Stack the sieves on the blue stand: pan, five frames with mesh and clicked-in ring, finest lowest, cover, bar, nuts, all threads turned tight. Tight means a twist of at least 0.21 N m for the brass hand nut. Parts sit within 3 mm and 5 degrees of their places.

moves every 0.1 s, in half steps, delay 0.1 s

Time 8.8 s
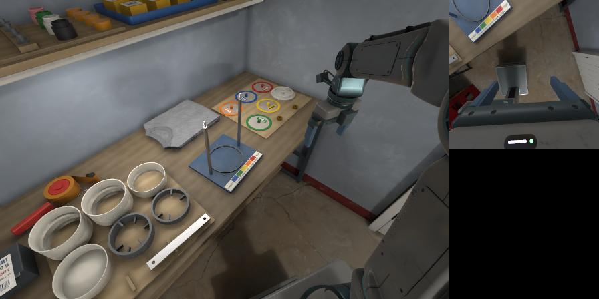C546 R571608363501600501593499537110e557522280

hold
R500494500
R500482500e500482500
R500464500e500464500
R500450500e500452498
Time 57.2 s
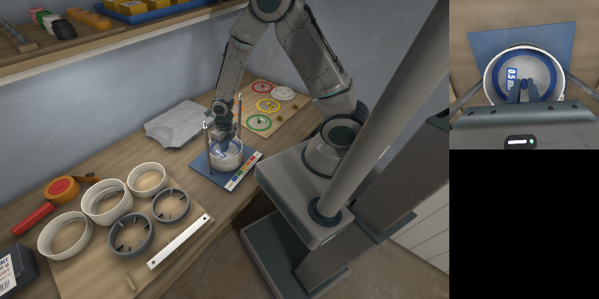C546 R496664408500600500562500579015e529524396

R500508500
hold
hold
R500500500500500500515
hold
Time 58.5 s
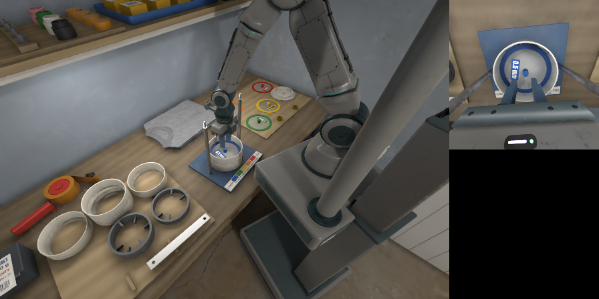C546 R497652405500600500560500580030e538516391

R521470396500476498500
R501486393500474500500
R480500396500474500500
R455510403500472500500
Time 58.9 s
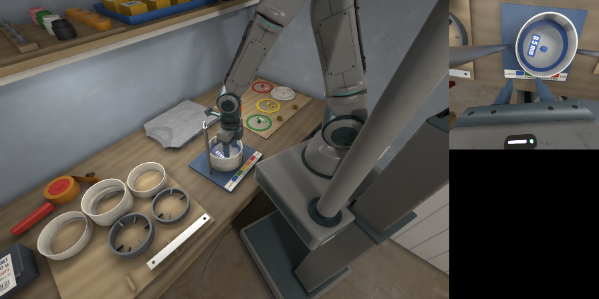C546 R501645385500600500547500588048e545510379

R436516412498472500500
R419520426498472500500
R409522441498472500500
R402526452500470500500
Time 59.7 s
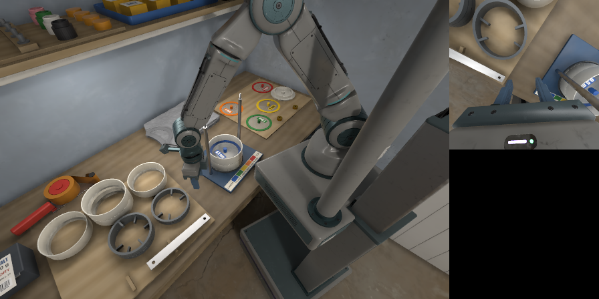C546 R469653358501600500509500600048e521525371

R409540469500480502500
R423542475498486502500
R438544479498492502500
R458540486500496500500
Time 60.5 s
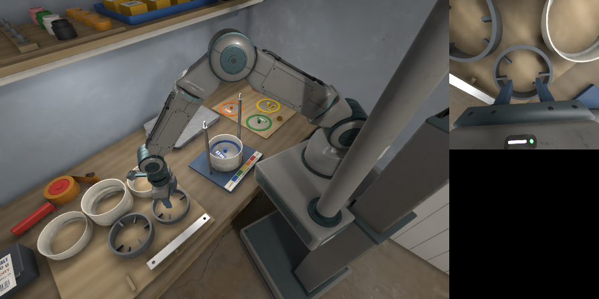C546 R444669350501600500493500600048e502547368

hold
hold
R497512495500498500500
R493524493500496500500
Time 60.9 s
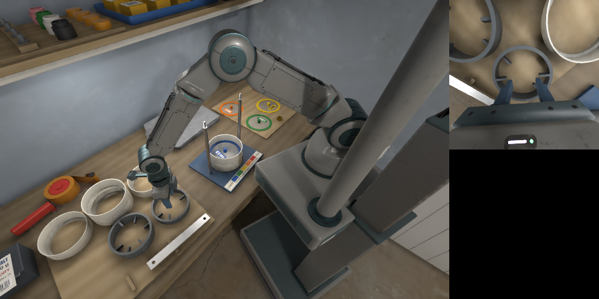C546 R444669350500600500493500600048e502547368

R495526493
R498520498
R502516500
R500516500
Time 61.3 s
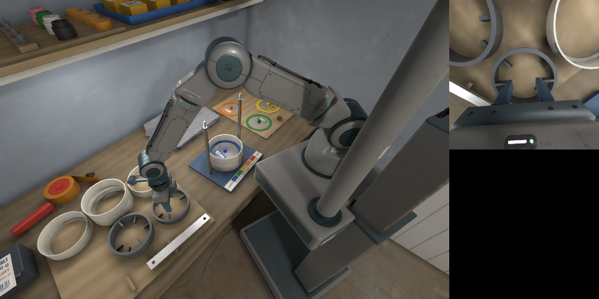C546 R443674349500600500492500600048e500550367

R500512500
R500508500500500500528
hold
R500500500
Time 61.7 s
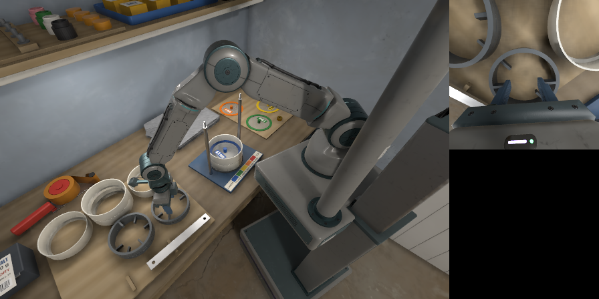C546 R443676349500600500492500600062e499552367

hold
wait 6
R508482503
R519464507500502500500
R542452514500506500500
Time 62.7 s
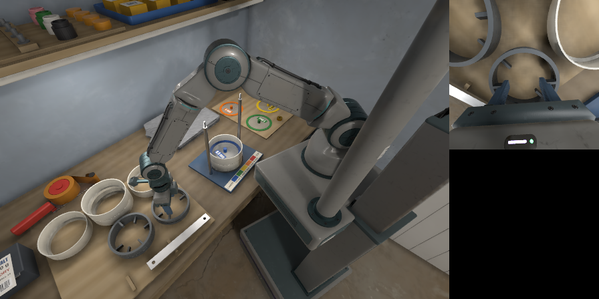C546 R444674349500600500492500600063e500551367

R566454521500512500500
R583454530500518500500
R594454533500522500500
R600454534500524500500
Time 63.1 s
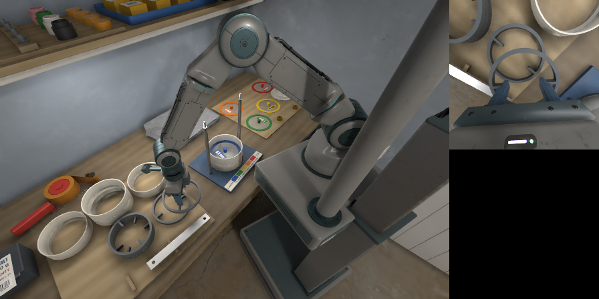C546 R457665354500600500501500600063e508538369

R600456534500524500500
R600458534500526498500
R600460534500528498500
R602462536500528498500
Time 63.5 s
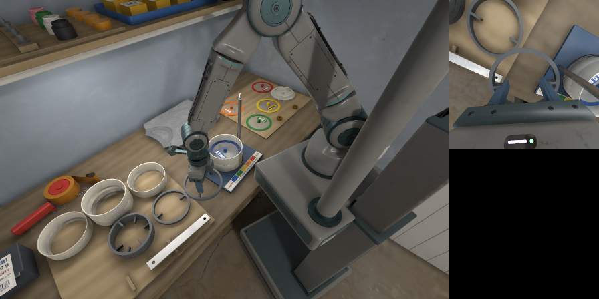C546 R478656361500600500519500598063e522524371

R599464540500528498500
R594466553500528498500
R581470568500528500500
R565472584500528500500
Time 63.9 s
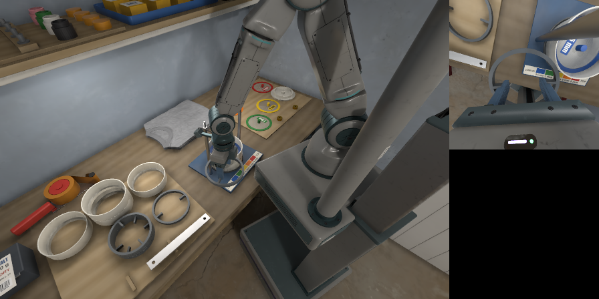C546 R497649370500600500538500593063e537514373

R547474595500526498500
R522482602500524498500
R495492606500522500500
R472508599500520500500
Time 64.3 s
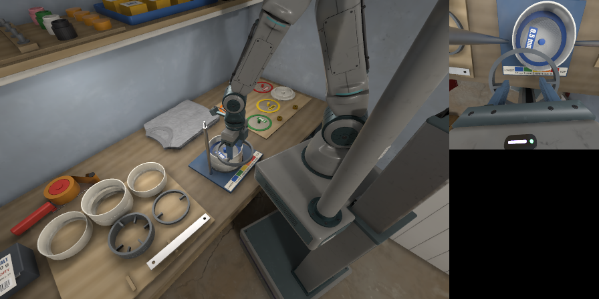C546 R505645389500600500554500584063e548509379

R460522587500516498500
R460534567
R465540548
R478538527502500502500
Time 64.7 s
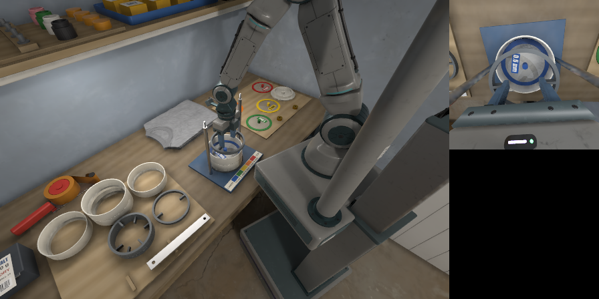C546 R498649406501600499561500579063e541514389

R490530513
R497516504
R500506500
hold
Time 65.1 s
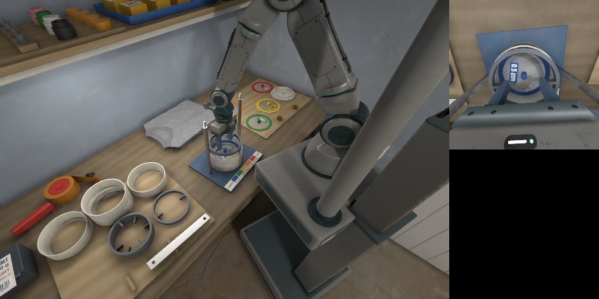C546 R496655408500600500561500579063e535519393

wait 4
R500500500
R500506500
R500510500
R500512500
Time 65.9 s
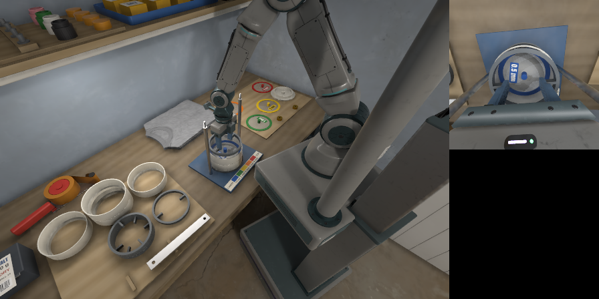C546 R496655408500600500561500579063e535519393

R500512500
R500512500
R500510500
hold
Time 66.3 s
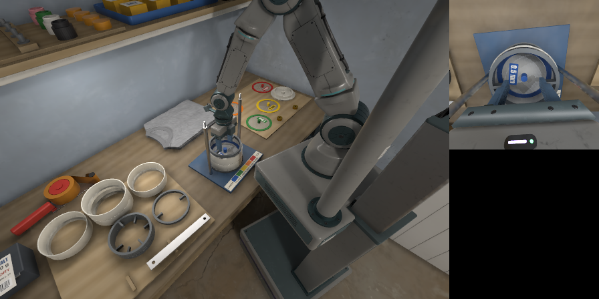C546 R496658408500600500561500579063e533520394

hold
hold
R500512500
R500524500
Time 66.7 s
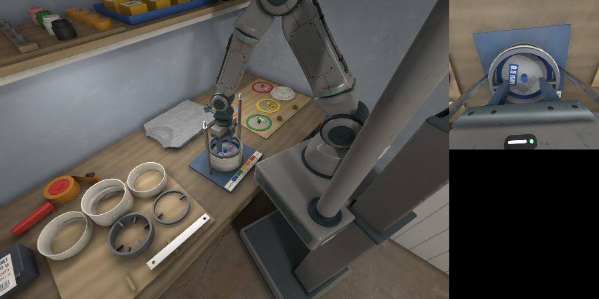C546 R496659408500600500561500579063e533521394

R500528500
R500524500
R500518500
R500514500
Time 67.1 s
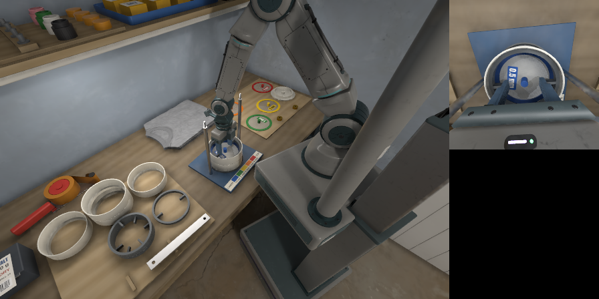C546 R496664408500600500561500579063e529524395

R500514500
R502514500
R502518500
R502524500
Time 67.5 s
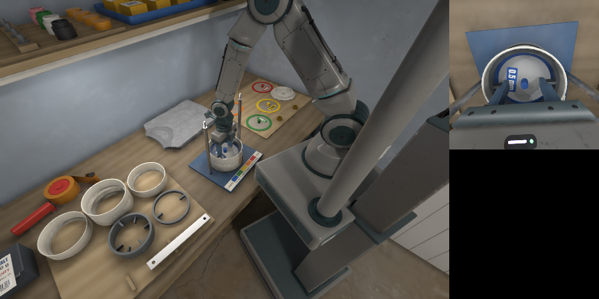C546 R496665408500600500561500579063e527525396

R500524500
R500522500
R500512500
R500502500500500500490
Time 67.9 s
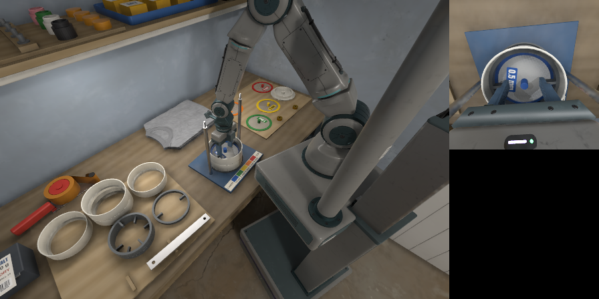C546 R496666408500600500561500579063e527526396

R500500500500500500490
R500498500500500500495
hold
hold
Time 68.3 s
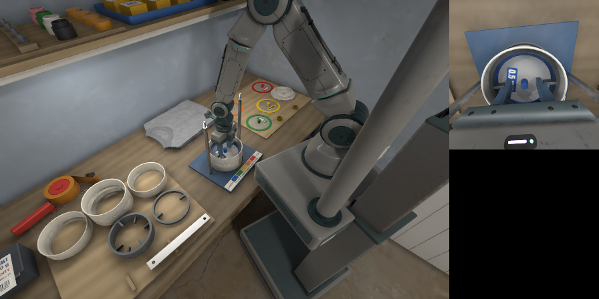C546 R496666408500600500561500579050e527526396

hold
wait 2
R502480500
R500456500
R494430501500504500500
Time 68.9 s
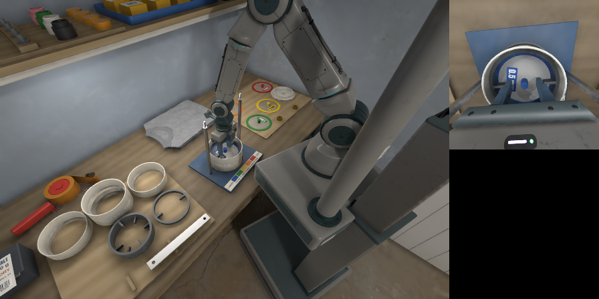C546 R496664408500600500561500579050e528525396

R483418504500508500500
R463408505500516500500
R447406505500524500476
R428414496500532498500
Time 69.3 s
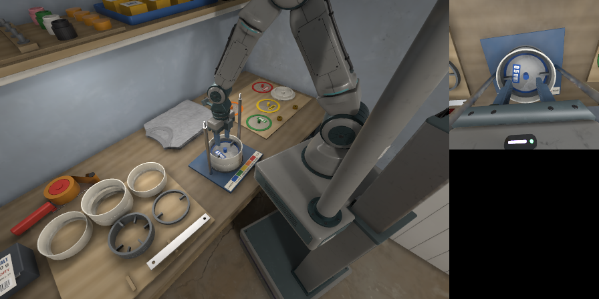C546 R492649409500600500566500575050e538516391

R417428484500534498500
R408456465500536500500
R408482451500538500500
R412510439500540500500
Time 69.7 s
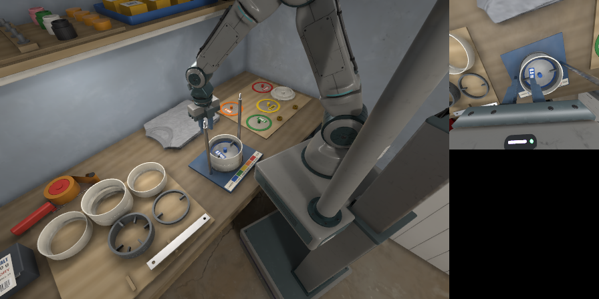C546 R476634406500600500581500558026e537515385

R416530438500540500500
R422548437500540500500
R425558441500540500500
R423562445502540500500
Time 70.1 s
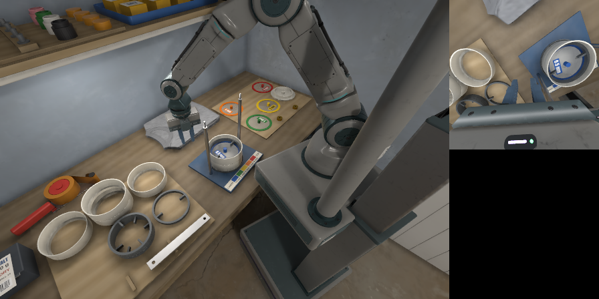C546 R459638394501600500594499533026e524523379

R420560448502538502500
R422558451500532502500
R427558458500528502500
R442558468500522500500
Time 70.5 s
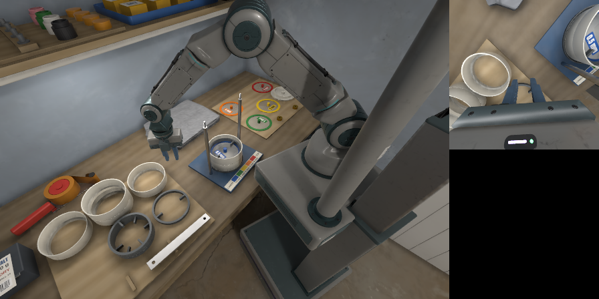C546 R443651383501600500600499508026e510536372

R455556476500518502500
R476546487500510502500
R489532494
R496516499
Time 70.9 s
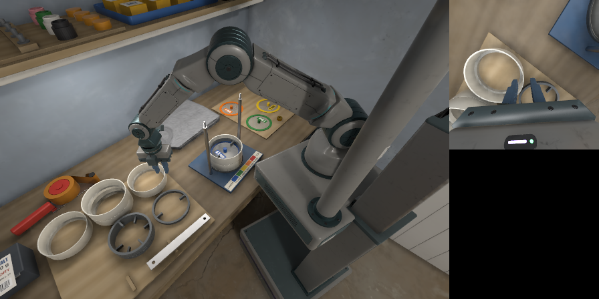C546 R434662377501600500600499495026e502548368

hold
hold
R502500500
hold
R502506500
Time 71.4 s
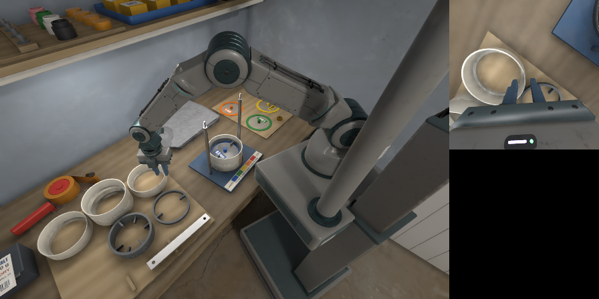C546 R433664377500600500600500495026e501549368

R502516500
R504530501
R502542500
R500540500
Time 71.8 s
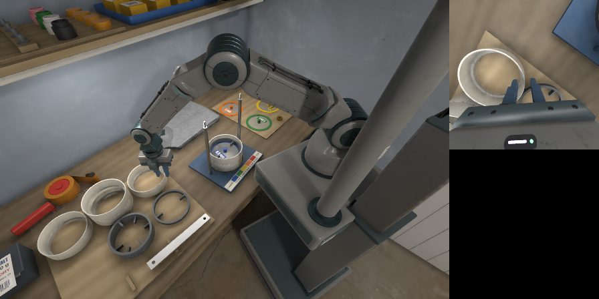C546 R433667377500600500600500495026e500551368

R500530500
R500518502
R500510502
R500504500
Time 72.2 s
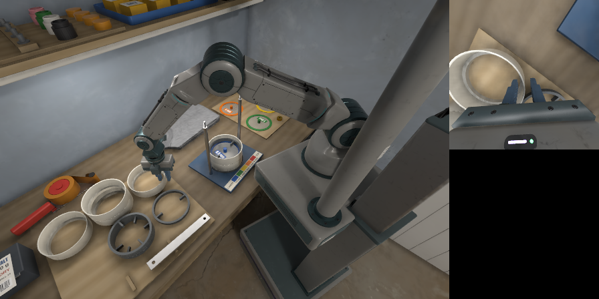C546 R433673377500600500600500495026e498555368

hold
R502500500500500500474
hold
R500500500
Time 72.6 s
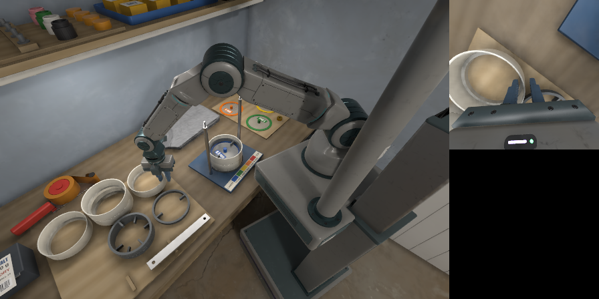C546 R433674377500600500600500495008e498555368

hold
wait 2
R504482503
R509460507
R521440521
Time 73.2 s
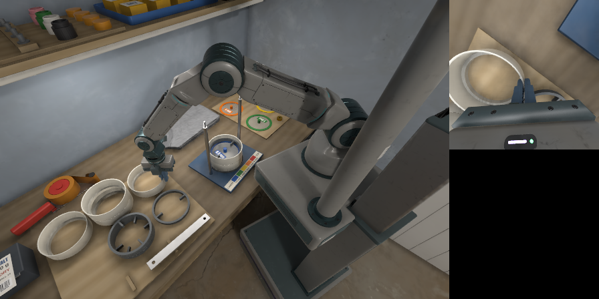C546 R434673377500600500600500495002e498555368

R536434533
R552432548
R563432553
R569432558
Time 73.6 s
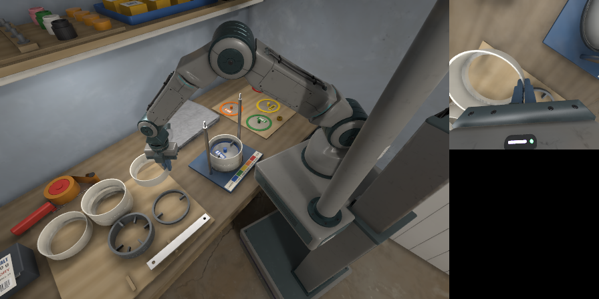C546 R440661383500600500600500495002e505543371

R571436558
R573440559
R575442557
R579442555
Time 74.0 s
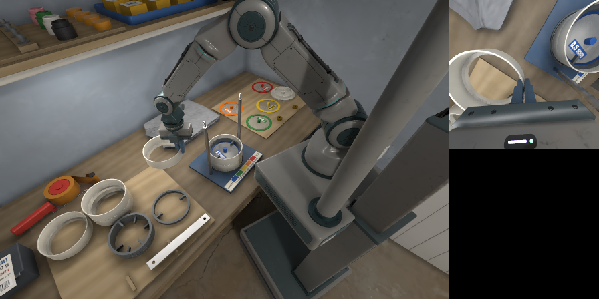C546 R454648395500600500600500495002e517529377

R582444552
R584446548
R587448544
R591452541
